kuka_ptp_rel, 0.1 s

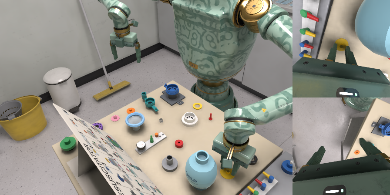R joints 111 43 -101 121 126 -100 78, 423 -159 162, 0 0 -100, -50 87 0, 110. L joints 58 74 -61 96 106 -93 -120, 453 461 27, 1 -1 -100, 20 -98 1, 26. Torso joints 264. Base. Camera 881 707 712, -41 -66 -63, -80 59 -10

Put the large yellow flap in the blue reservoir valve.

L: PTP_REL {A1 -0.13, A2 -0.19, A3 -0.05, A4 -0.17, A5 -0.19, A6 0.18, A7 -0.01}
